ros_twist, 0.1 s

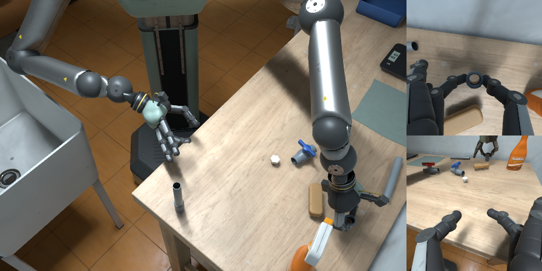R 461 47 92, 41 82 -40, 90 -43 5, 46, tips 0 -32 145, 23 101 131, 0 31 146, -23 102 129. L 756 437 60, 28 32 -90, 74 -67 -1, 21, tips 0 21 144, 23 -84 142, 0 -18 145, -23 -84 142. Camera 1068 32 940, -57 5 -82, 9 100 0

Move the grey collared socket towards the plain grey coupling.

right_twist: {linear: {x: 0.000, y: 0.000, z: 0.000}, angular: {x: 0.00, y: 0.00, z: 0.00}}
right_gripper: {position: 0.046}
right_thumb: {thumb_x: 0.000, thumb_y: 0.000, thumb_z: 0.000}
right_index: {index_x: 0.000, index_y: 0.000, index_z: 0.000}
right_middle: {middle_x: 0.000, middle_y: 0.000, middle_z: 0.000}
right_ring: {ring_x: 0.000, ring_y: 0.000, ring_z: 0.000}
left_twist: {linear: {x: -0.099, y: -0.105, z: 0.109}, angular: {x: 0.01, y: 0.00, z: -0.09}}
left_gripper: {position: 0.007}
left_thumb: {thumb_x: 0.000, thumb_y: 0.000, thumb_z: 0.000}
left_index: {index_x: 0.000, index_y: 0.018, index_z: 0.005}
left_middle: {middle_x: 0.000, middle_y: 0.000, middle_z: 0.000}
left_ring: {ring_x: 0.000, ring_y: 0.020, ring_z: 0.001}
